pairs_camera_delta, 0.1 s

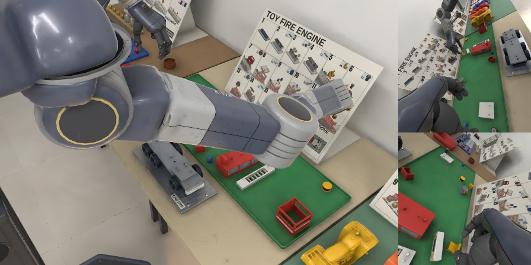R 230 8 1009, -1 73 68, -45 -61 65, 15, tips 15 25 124, 16 68 125, 6 43 74, -10 40 66, -21 39 59. L -143 -243 1075, -1 74 68, -90 -31 32, 62, tips 15 -8 124, 24 -85 125, 6 -85 125, -10 -40 66, -22 -39 59. Base. Camera 748, 1 -73 -68

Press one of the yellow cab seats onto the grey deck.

R: position x=+1 y=+7 z=+6 rotation rx=+0.0 ry=-0.2 rz=-0.2 thumb thumb_x=+0 thumb_y=+0 thumb_z=+0 index index_x=+0 index_y=+0 index_z=+0 middle middle_x=+0 middle_y=+0 middle_z=+0 ring ring_x=+0 ring_y=+0 ring_z=+0 little little_x=+0 little_y=+0 little_z=+0 | L: position x=+0 y=+0 z=+0 grip=+1 thumb thumb_x=+0 thumb_y=+0 thumb_z=+0 index index_x=+0 index_y=+0 index_z=+1 middle middle_x=+0 middle_y=+0 middle_z=+0 ring ring_x=+0 ring_y=+0 ring_z=-1 little little_x=+1 little_y=+0 little_z=+0
